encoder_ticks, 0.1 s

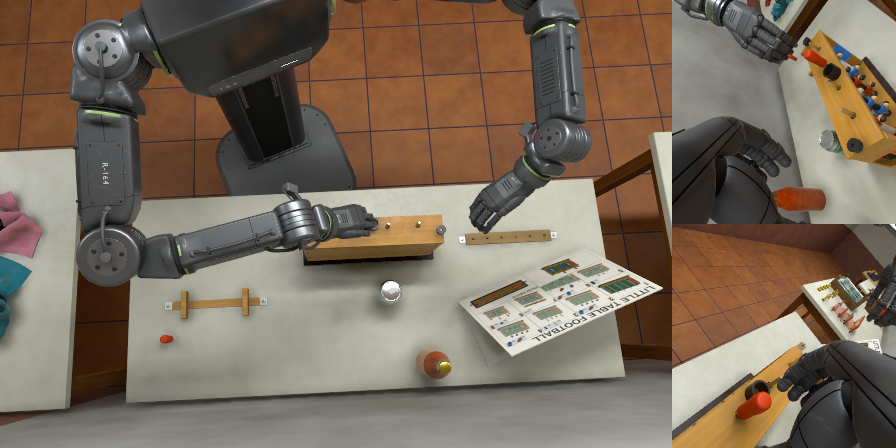R joints 75 28 -94 111 73 -48 -1, 403 51 946, 1 -1 -100, 9 100 -1, 49, tips 13 8 104, 18 70 105, 3 70 105, -10 70 102, -23 72 92. L joints 61 73 -67 97 114 -58 -86, 504 317 995, 34 0 -94, 1 100 0, 50, tips 13 -8 105, 18 -70 105, 3 -71 105, -11 -71 102, -23 -73 92. Torso joints 777. Base. Camera 597 -49 1946, -20 8 -98, 39 92 0
2901,2371,978,3311,2882,1503,2036,49,13,8,104,18,70,105,3,70,105,-10,70,102,-23,72,92,2744,2881,1283,3151,3343,1383,1074,50,13,-8,105,18,-70,105,3,-71,105,-11,-71,102,-23,-73,92,777,0,0,2048

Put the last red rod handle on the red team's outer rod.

2874,2450,969,3387,2726,1492,2228,49,13,8,104,17,70,105,3,71,105,-10,70,102,-23,72,92,2742,2881,1283,3150,3343,1384,1073,50,13,-8,105,18,-70,105,3,-71,105,-11,-71,102,-23,-73,92,778,0,0,2048
